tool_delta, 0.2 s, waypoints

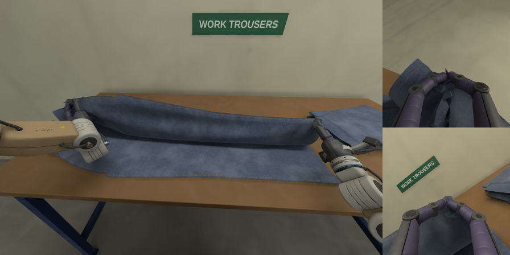R 434 300 437, 11 -17 98, 79 61 2, 0, tips 0 -9 143, 0 7 143. L -459 269 523, -64 -31 70, 57 -81 15, 0, tips 0 10 145, 0 -6 144. Base. Head 3 35. Camera 1238, 0 58 81, 100 0 0

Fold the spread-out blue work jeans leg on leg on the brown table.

R499504496498499500500t500526484i500463473 L500494497501497502500t500469480i500538470 B500500500 E500500
